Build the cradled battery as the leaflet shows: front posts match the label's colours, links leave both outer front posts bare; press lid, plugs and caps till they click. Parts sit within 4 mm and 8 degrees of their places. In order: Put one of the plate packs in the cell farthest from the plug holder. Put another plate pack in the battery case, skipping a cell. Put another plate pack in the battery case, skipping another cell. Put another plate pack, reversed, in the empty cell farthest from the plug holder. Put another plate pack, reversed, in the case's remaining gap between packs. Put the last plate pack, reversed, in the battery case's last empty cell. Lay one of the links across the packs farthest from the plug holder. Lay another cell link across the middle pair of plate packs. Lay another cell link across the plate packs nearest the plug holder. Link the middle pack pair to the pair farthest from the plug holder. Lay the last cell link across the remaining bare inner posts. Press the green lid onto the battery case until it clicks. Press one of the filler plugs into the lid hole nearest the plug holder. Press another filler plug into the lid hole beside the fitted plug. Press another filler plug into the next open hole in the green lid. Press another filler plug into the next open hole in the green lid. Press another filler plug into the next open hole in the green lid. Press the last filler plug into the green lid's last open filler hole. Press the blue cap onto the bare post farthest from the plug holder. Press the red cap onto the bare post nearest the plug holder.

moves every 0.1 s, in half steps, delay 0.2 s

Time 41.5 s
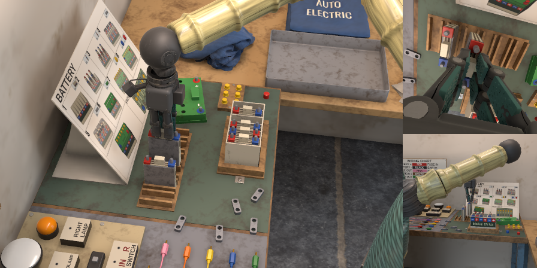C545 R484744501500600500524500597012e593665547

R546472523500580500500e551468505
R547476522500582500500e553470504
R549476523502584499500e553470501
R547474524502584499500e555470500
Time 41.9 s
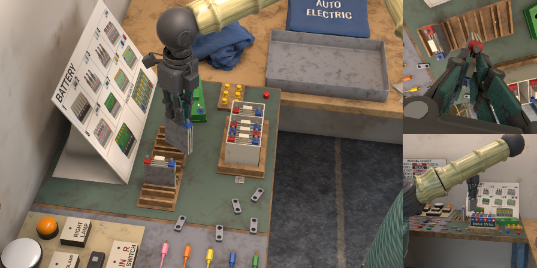C545 R495736506500600499577501563012e606656548

R549474523500584500500e554470498
R549476523500584500500e556470497
R547476522500582500500e554472496
R546476523502582499500e553474494
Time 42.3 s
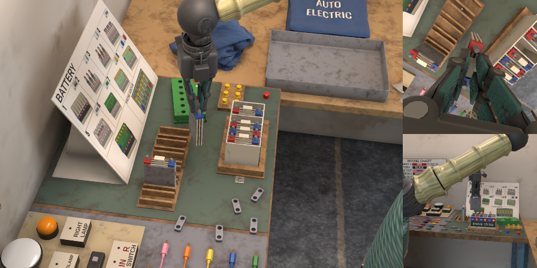C545 R506731512500600500600500505012e618649548

R546476523502584499500e553474494
R549482523500584500500e553476494
R549486523500584500500e553478494
R549492523500582500500e549482492
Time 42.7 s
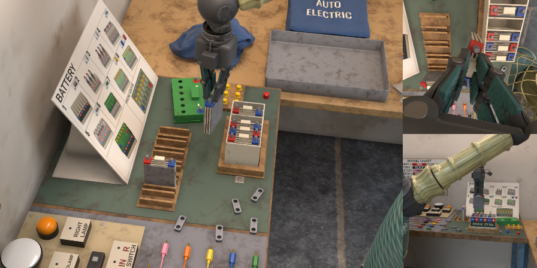C545 R515727516500600500588500452012e627646547

R546492523500582500500e548482490
R546494523502584499500e548482490
R546494523502582499500
R542496521500574500500
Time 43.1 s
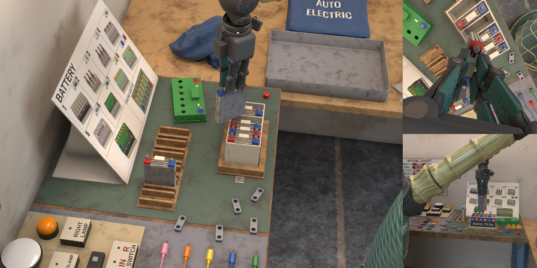C545 R525726521499600500543500410012e639642546

R537500517500564500500
R526506511499546498500e524496496
R514514507499526498500e510504501
R505520504502512499500e499506503
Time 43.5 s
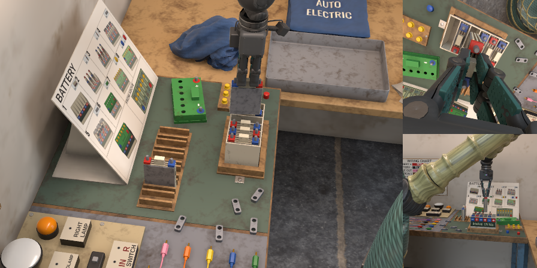C545 R534727526500600500489500401012e650638543

R502520499e495504503
R500510496500500500500
hold
hold
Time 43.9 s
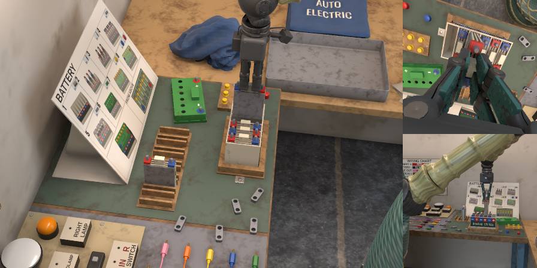C545 R535731526500600500484500401012e649639544

R499498498500498500500
R498502497
R498514497
R498528497
R499546498
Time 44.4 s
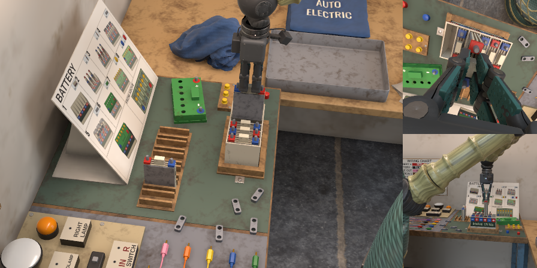C545 R535732526500600500484500401012e648639544

R500560500e483520514
R502566499e481522515
R502560499500498500507e482518512
R499544498e484514508
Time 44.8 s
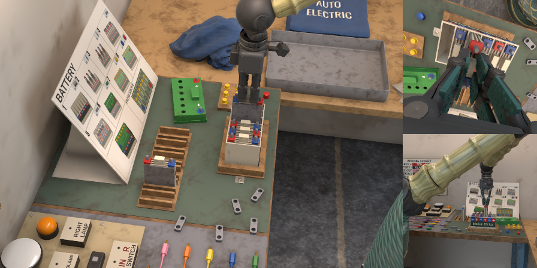C545 R535742526500600500485500401012e645642546

R501528497
R501518497
R502512499
R500506500
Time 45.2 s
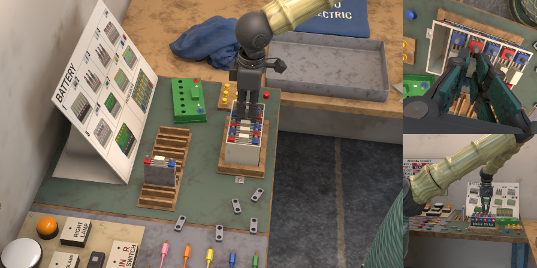C545 R535753526500600500485500401012e642645548

R499500498
hold
hold
R501498497500500500510
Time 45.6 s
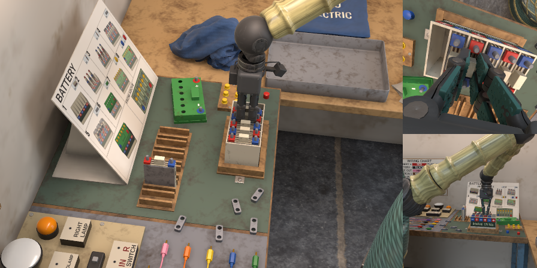C545 R535755526500600500485500401012e641645548

hold
R500496500
R499484498
R498468497500500500511
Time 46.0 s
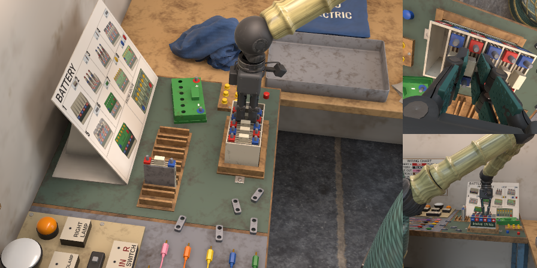C545 R535755526500600500485500401020e641645548

R488460489
R474464479e481484489
R447474463e444480484
R423484447500502500500e413474476
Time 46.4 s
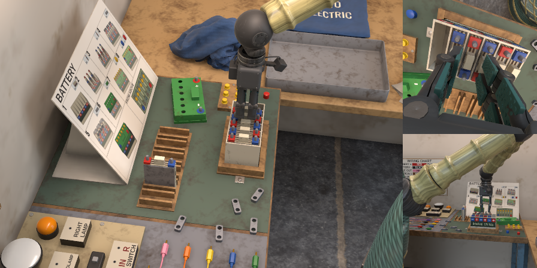C545 R534750525500600500485500401032e641643547

R411490436e398474468
R410490434e399480465
R411490436e401484464
R409490437e402488463
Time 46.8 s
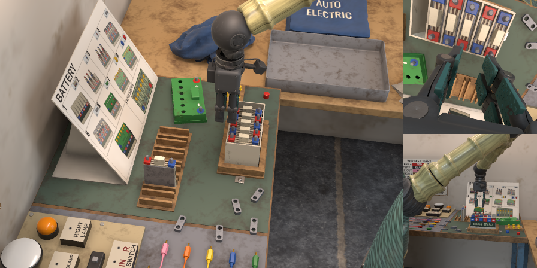C545 R516745513501600500484500401032e619637540

R408492436e406494461
R411492436e409498459
R416492440e416500459
R425496446e426502462
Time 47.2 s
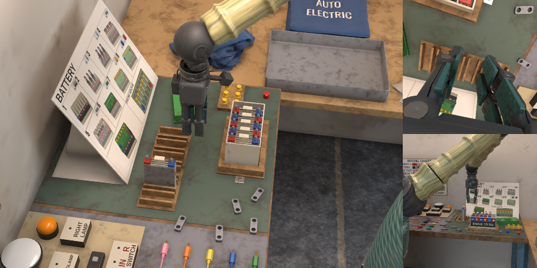C545 R497743500501600500485500401032e598635531

R446506461e445506474
R466514477e464510485
R485520491e481510496
R496524498e491510501
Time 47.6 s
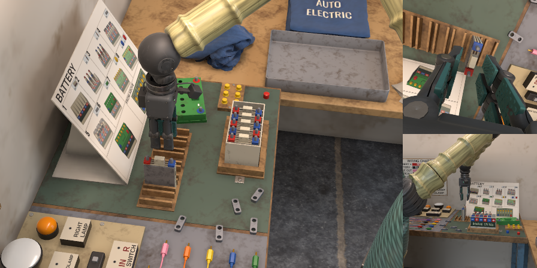C545 R483743490501600500485500401032e587635526

R500516500e497506502
Re501502502
R502498499
hold
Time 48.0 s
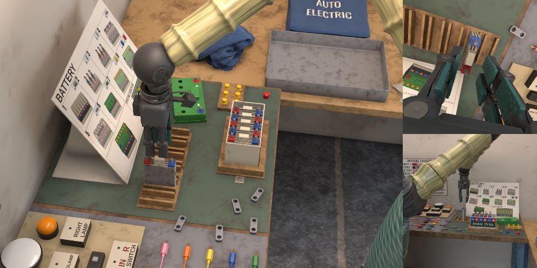C545 R481747489500600500485500401032e584637525

hold
hold
R500512500502502499492
R499524498
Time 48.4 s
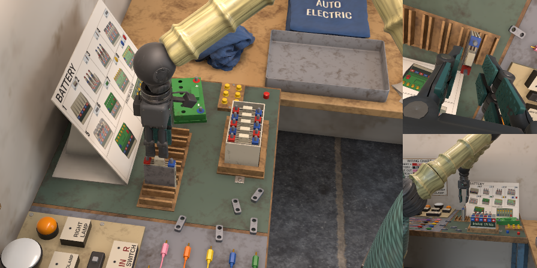C545 R481747489500600500485500401032e584637525

R499534498
R499536498e488516508
R500530500
R500522500
